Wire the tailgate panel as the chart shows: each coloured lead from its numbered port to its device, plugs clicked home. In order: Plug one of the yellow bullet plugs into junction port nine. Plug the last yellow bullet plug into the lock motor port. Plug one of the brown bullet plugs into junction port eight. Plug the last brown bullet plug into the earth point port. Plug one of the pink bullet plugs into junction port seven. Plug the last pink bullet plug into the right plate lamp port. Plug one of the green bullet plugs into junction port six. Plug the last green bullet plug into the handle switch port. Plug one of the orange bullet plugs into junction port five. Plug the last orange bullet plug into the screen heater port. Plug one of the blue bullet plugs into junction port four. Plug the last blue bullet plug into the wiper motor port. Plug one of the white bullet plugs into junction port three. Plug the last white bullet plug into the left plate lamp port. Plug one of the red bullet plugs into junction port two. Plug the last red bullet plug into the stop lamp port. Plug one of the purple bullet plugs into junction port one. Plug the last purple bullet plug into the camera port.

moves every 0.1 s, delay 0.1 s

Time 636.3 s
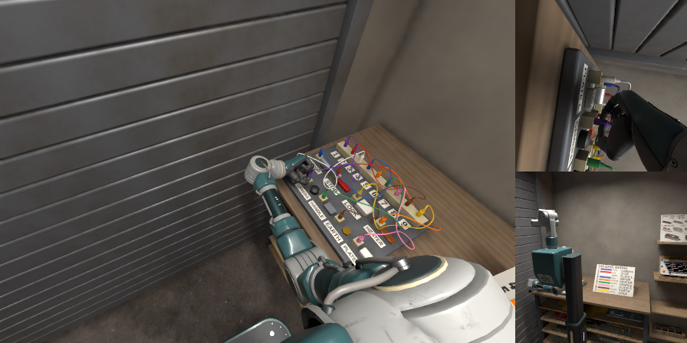C552 R552658367582550471540488591001t513535605i519558608m507545562r490543555l478541551e534633281 E475552

R500497499t501497501i500502500
R500496499t501497501i500502500
R499493499t501491502i499509500m500499504r500498504l501499503
R498490499t501487500i498514500m500498507r500499503
R496485500t500486502i497517501m500499508r500498507l501498506
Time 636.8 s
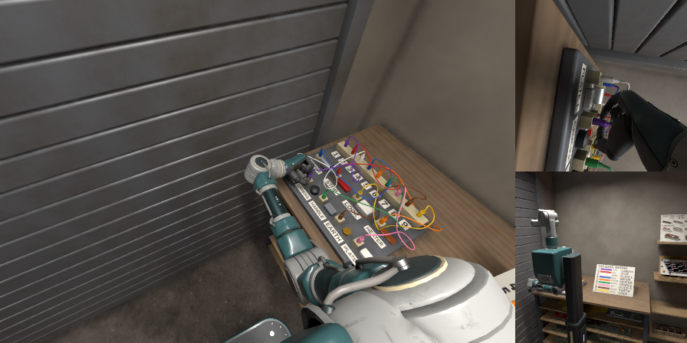C552 R552657366582550471540488591012t514528607i518565608m507544564r490542557l478541552e533633281 E475552

R494478501t499485509i497517509m500500506r500499504
R490469501t500485515i499514515m500500505l500500503
R487462500498501501500t501488513i500508512r500500502l500500502
R482455497497502503500i500503507
R479451495496502505500i499502502r500500502
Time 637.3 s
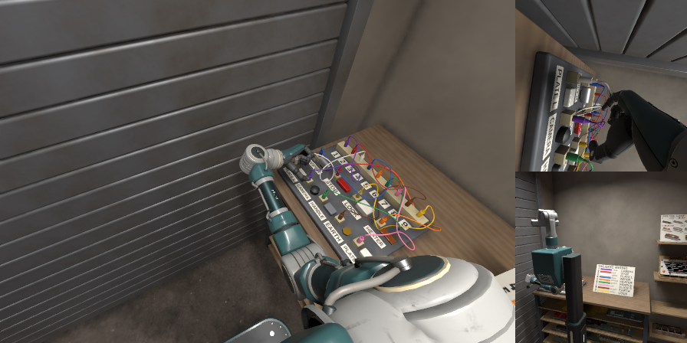C552 R548642367581550470541490591045t515505622i516588623m507543574r490541563l478539558e529631285 E475552

R480450492496503505500r500500502l501500501
R484450490496504504500
R487452488498505503500r500500502
R489455488499505503500
R491461489500505502500
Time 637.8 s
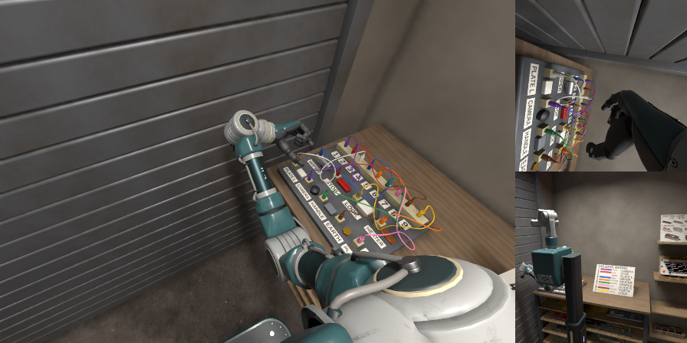C552 R539618363574555462547498588047t515504623i515589624m507543574r490541566l479539559e521625293 E475552

R493466490500504502500e486488512
R495474492499503501500
R496481494499502501500
R497489496e493495504
R498493497500501500500e493497501
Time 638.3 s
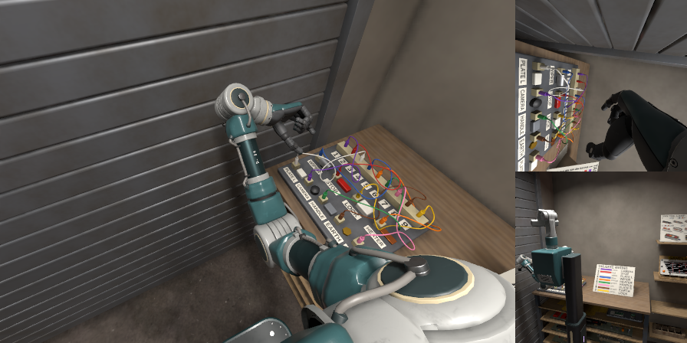C552 R536604359570557458551500586047t515504623i515589624m507543574r490541566l479539559e516620297 E475552

hold
hold
hold
hold
hold
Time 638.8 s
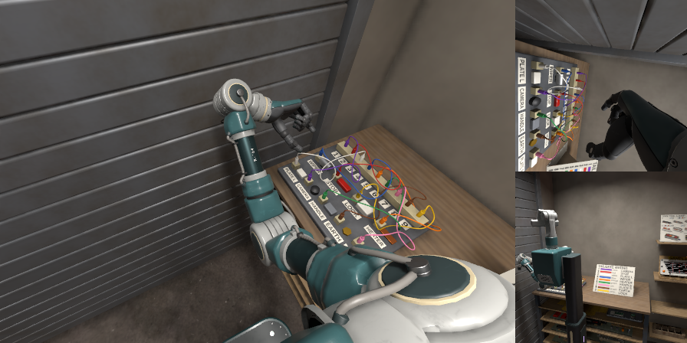C552 R536602359570557457552500585047t515504623i515589624m507543574r490541566l479539559e515620297 E475552

hold
hold
hold
hold
hold
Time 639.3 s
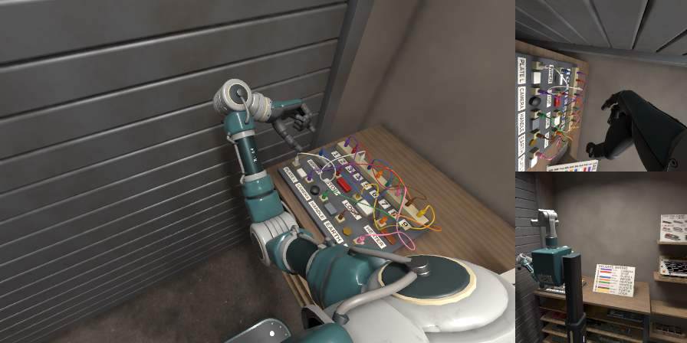C552 R536603359570557457552500585047t515504623i515589624m507543574r490541566l479539559e515620297 E475552

done
